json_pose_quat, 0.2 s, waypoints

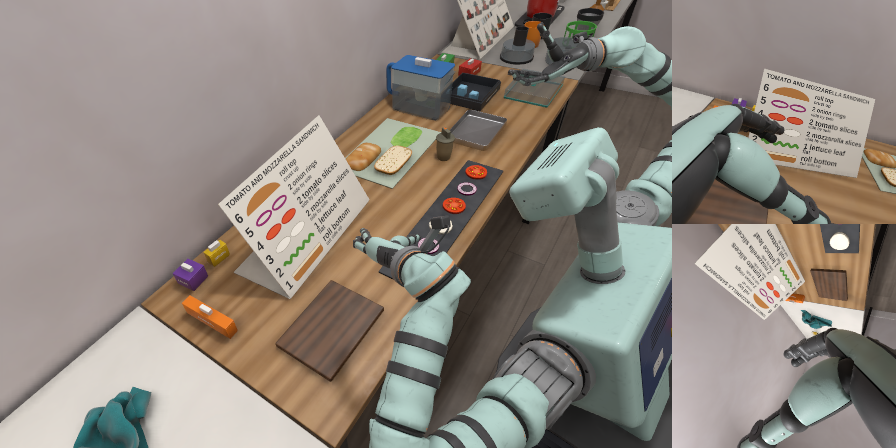R 447 -255 487, 66 51 55, 13 64 -76, 81, tips 13 -10 103, 18 89 104, 3 90 105. L 449 206 309, 40 -77 -49, -87 -49 6, 81, tips 13 10 103, 18 -89 104, 3 -89 105. Base. Camera 99 649 887, 54 -49 -69, -73 -68 -9
{"right": {"position": [0.447, -0.255, 0.487], "rotation": [0.855, -0.370, 0.299, -0.205], "gripper": 0.081, "thumb": [0.013, -0.010, 0.103], "index": [0.018, 0.089, 0.104], "middle": [0.003, 0.090, 0.105]}, "left": {"position": [0.449, 0.206, 0.309], "rotation": [0.276, 0.752, -0.422, 0.424], "gripper": 0.081, "thumb": [0.013, 0.010, 0.103], "index": [0.018, -0.089, 0.104], "middle": [0.003, -0.089, 0.105]}, "base": [0.000, 0.000, 0.000]}

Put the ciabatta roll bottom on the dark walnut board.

{"right": {"position": [0.491, -0.295, 0.524], "rotation": [0.887, -0.121, 0.444, -0.033]}}
